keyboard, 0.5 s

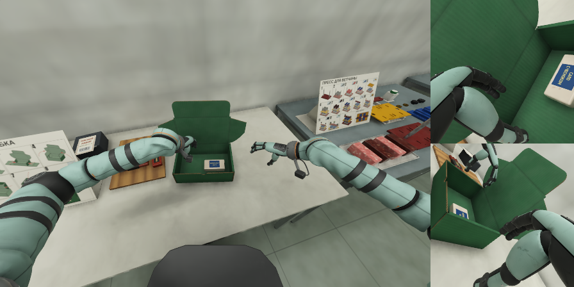R 185 469 349, -28 94 20, -77 -34 54, 70, tips 12 -3 105, 18 80 106, 3 81 105. L -106 486 387, 2 100 7, -33 7 -94, 60, tips 13 -4 105, 18 -76 106, 3 -77 105. Base. Head 0 43. Camera 1409, 0 74 67, 100 0 0

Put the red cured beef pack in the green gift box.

L> a127 f1 s5 e28 x7 thumb 0 -2 0 index 0 3 0 middle 0 4 0
